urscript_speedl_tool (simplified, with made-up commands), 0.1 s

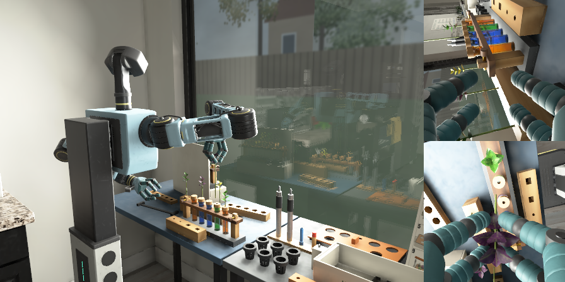R 10 335 1416, 0 100 0, -86 0 -51, 6, tips 19 -11 130, 19 11 130, -19 10 130, -19 -10 130. L -286 542 1598, 86 24 -45, -18 97 19, 30, tips 19 23 131, 19 -23 131, -19 -23 131, -19 23 131. Base. Camera 673, 0 18 98, 100 2 0

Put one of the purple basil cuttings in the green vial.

right: speedl(in_tool([0.031, 0.018, 0.020, 0.02, -0.03, -0.46]), a=5)
right: rq_move(255)
right: set_thumb([0.000, 0.000, 0.000])
right: set_index([0.000, 0.000, 0.000])
right: set_middle([0.000, 0.000, 0.000])
right: set_ring([0.000, 0.000, 0.000])
left: speedl(in_tool([0.000, 0.000, 0.000, 0.00, 0.00, 0.00]), a=5)
left: rq_move(186)
left: set_thumb([0.000, 0.000, 0.000])
left: set_index([0.000, 0.000, 0.000])
left: set_middle([0.000, 0.000, 0.000])
left: set_ring([0.000, 0.000, 0.000])
set_base([0.000, 0.000, 0.00])
